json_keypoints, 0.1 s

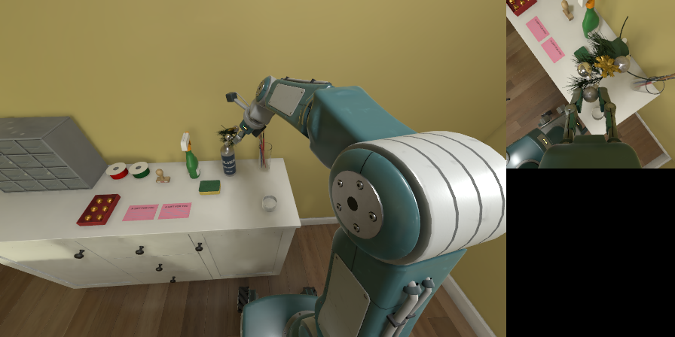R 522 203 393, 28 48 -83, 86 -50 0, 22. Base. Head 0 45. Camera 23 156 746, 71 0 -70, 0 -100 0
{"arm": {"points": [488.8, 145.7, 493.3, 503.7, 213.8, 393.4, 540.0, 192.7, 393.2]}, "base": [0.0, 0.0, 0.000], "head": [0.001, 0.780]}

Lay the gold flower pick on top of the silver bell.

{"arm": {"points": [492.0, 159.9, 499.2, 507.4, 227.9, 399.9, 539.3, 210.7, 399.7]}}
